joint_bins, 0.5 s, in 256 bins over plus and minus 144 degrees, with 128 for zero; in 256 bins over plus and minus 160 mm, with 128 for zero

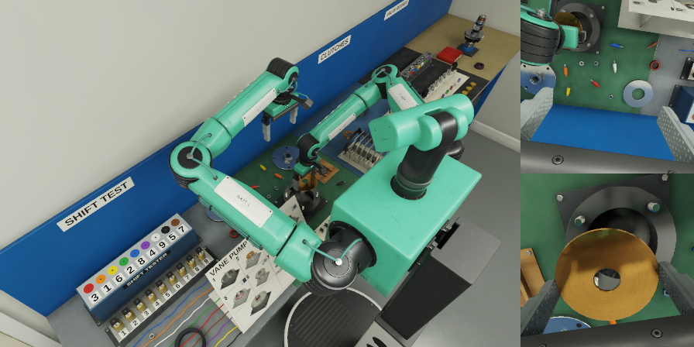R joints 87 39 -117 115 -105 66 -102, 472 -165 140, -1 0 -100, -4 100 0, 104. L joints 107 15 -82 97 -73 99 -95, 500 -31 505, 0 0 -100, 0 100 0, 110. Torso joints 836. Base. Camera -68 572 1273, 48 -42 -77, -69 -73 -2

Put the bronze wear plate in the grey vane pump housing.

126 126 128 127 126 127 130 218 128 128 128 128 128 128 128 255 128 128 128 128
